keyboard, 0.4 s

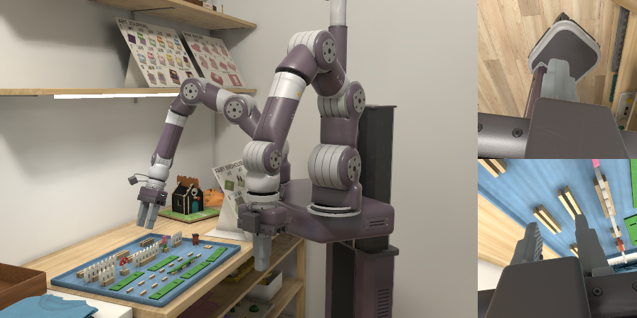R -319 444 1583, -24 93 -27, 74 0 -67, 38. L 46 356 964, 0 100 0, -76 0 65, 0. Base. Camera 550, 0 14 99, 100 1 0

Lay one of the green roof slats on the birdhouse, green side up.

R> d24 f1 s49 i11 q5 l7
